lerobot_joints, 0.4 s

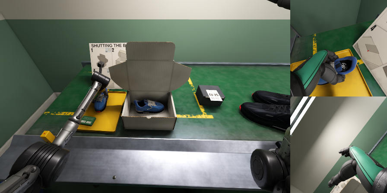R joints 46 20 7 138 30 -76 98, 485 -195 554, 63 77 13, 76 -64 11, 96, tips 15 -12 123, 21 106 124, 4 106 125, -13 107 122, -28 104 102. L joints 46 14 -20 71 -9 -89 114, 666 283 47, 48 -16 -86, 2 -98 19, 50, tips 16 -18 124, 21 -81 125, 4 -85 125, -13 -86 122, -28 -89 109. Torso joints 254. Base. Head 2 35. Camera 138 3 514, 75 3 -66, 3 -100 0
{"right_j1.pos": 46.5, "right_j2.pos": 19.6, "right_j3.pos": 7.1, "right_j4.pos": 137.6, "right_j5.pos": 29.5, "right_j6.pos": -75.5, "right_j7.pos": 98.5, "right_grip.pos": 100, "right_thumb_x.pos": 15.0, "right_thumb_y.pos": -12.0, "right_thumb_z.pos": 123.1, "right_index_x.pos": 21.1, "right_index_y.pos": 105.6, "right_index_z.pos": 124.2, "right_middle_x.pos": 4.0, "right_middle_y.pos": 106.2, "right_middle_z.pos": 125.3, "right_ring_x.pos": -12.5, "right_ring_y.pos": 106.7, "right_ring_z.pos": 121.6, "right_little_x.pos": -28.1, "right_little_y.pos": 104.4, "right_little_z.pos": 102.2, "left_j1.pos": 46.0, "left_j2.pos": 13.7, "left_j3.pos": -20.3, "left_j4.pos": 71.2, "left_j5.pos": -8.8, "left_j6.pos": -88.9, "left_j7.pos": 113.8, "left_grip.pos": 52, "left_thumb_x.pos": 15.5, "left_thumb_y.pos": -17.7, "left_thumb_z.pos": 124.2, "left_index_x.pos": 20.6, "left_index_y.pos": -81.5, "left_index_z.pos": 125.4, "left_middle_x.pos": 3.8, "left_middle_y.pos": -84.6, "left_middle_z.pos": 125.1, "left_ring_x.pos": -12.8, "left_ring_y.pos": -85.9, "left_ring_z.pos": 122.0, "left_little_x.pos": -27.6, "left_little_y.pos": -89.1, "left_little_z.pos": 109.3, "t1.pos": 253.5, "forward.pos": 0.0, "left.pos": 0.0, "turn_left.pos": 0.0, "pan.pos": 2.0, "tilt.pos": 35.0}

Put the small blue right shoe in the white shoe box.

{"right_j1.pos": 46.5, "right_j2.pos": 19.6, "right_j3.pos": 7.1, "right_j4.pos": 137.6, "right_j5.pos": 29.5, "right_j6.pos": -75.6, "right_j7.pos": 98.5, "right_grip.pos": 100, "right_thumb_x.pos": 14.9, "right_thumb_y.pos": -11.9, "right_thumb_z.pos": 123.1, "right_index_x.pos": 21.1, "right_index_y.pos": 105.6, "right_index_z.pos": 124.2, "right_middle_x.pos": 3.9, "right_middle_y.pos": 106.2, "right_middle_z.pos": 125.3, "right_ring_x.pos": -12.6, "right_ring_y.pos": 106.7, "right_ring_z.pos": 121.6, "right_little_x.pos": -28.1, "right_little_y.pos": 104.4, "right_little_z.pos": 102.2, "left_j1.pos": 46.6, "left_j2.pos": 13.6, "left_j3.pos": -20.2, "left_j4.pos": 71.1, "left_j5.pos": -8.6, "left_j6.pos": -89.6, "left_j7.pos": 113.3, "left_grip.pos": 34, "left_thumb_x.pos": 17.0, "left_thumb_y.pos": -42.3, "left_thumb_z.pos": 118.1, "left_index_x.pos": 20.6, "left_index_y.pos": -65.3, "left_index_z.pos": 123.3, "left_middle_x.pos": 4.6, "left_middle_y.pos": -73.7, "left_middle_z.pos": 124.0, "left_ring_x.pos": -12.0, "left_ring_y.pos": -81.7, "left_ring_z.pos": 121.1, "left_little_x.pos": -27.9, "left_little_y.pos": -89.2, "left_little_z.pos": 109.4, "t1.pos": 253.5, "forward.pos": 0.0, "left.pos": 0.0, "turn_left.pos": 0.0, "pan.pos": 2.0, "tilt.pos": 35.0}
